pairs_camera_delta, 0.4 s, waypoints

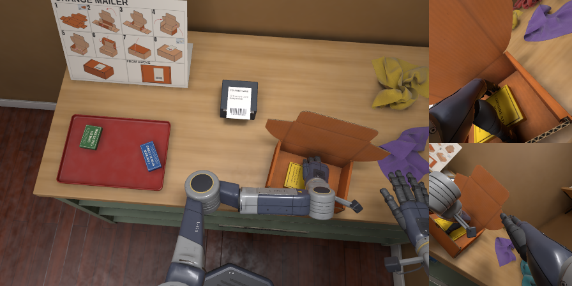R 449 179 869, 0 9 100, 4 -100 9, 28, tips 55 104 75, 27 143 97, 5 150 106, -18 144 97, -40 123 85. L 313 123 1092, -1 34 94, -30 90 -33, 96, tips 15 12 123, 21 -104 125, 4 -110 125, -13 -105 122, -27 -101 104. Base. Camera 1941, 1 -35 -94

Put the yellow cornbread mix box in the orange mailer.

R: position x=-1 y=+0 z=+0 rotation rx=+0.0 ry=+0.1 rz=+0.0 grip=-1 thumb thumb_x=-1 thumb_y=+0 thumb_z=+0 index index_x=+0 index_y=+0 index_z=+0 middle middle_x=+0 middle_y=+3 middle_z=-4 ring ring_x=+0 ring_y=+0 ring_z=+0 little little_x=+0 little_y=+0 little_z=-1 | L: position x=+0 y=-14 z=-38 rotation rx=-0.4 ry=+0.3 rz=+0.8 thumb thumb_x=+0 thumb_y=+0 thumb_z=+0 index index_x=+0 index_y=-1 index_z=+0 middle middle_x=+0 middle_y=+2 middle_z=+1 ring ring_x=+0 ring_y=-1 ring_z=+0 little little_x=-1 little_y=-4 little_z=-2 | base forward=+0 left=+0 turn_left=+0.0
